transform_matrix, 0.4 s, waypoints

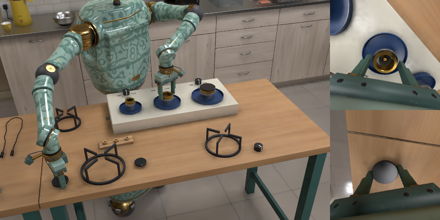R 404 -679 14, -1 1 -100, -97 24 1, 63. L 406 -40 113, 0 0 -100, -11 -99 0, 70. Base. Camera 1394 -1133 947, -57 62 -53, 75 66 -4
right matrix: -0.239 -0.971 -0.006 0.404 -0.971 0.239 0.007 -0.679 -0.006 0.008 -1.000 0.014; gripper: 0.063
left matrix: 0.994 -0.108 -0.003 0.406 -0.108 -0.994 -0.004 -0.040 -0.003 0.004 -1.000 0.113; gripper: 0.070
base: 0.000 0.000 0.000

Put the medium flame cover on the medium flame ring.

right matrix: -0.239 -0.971 -0.005 0.404 -0.971 0.239 0.007 -0.679 -0.005 0.007 -1.000 0.015; gripper: 0.052
left matrix: 0.994 -0.109 -0.002 0.406 -0.109 -0.994 -0.003 -0.038 -0.002 0.003 -1.000 0.130
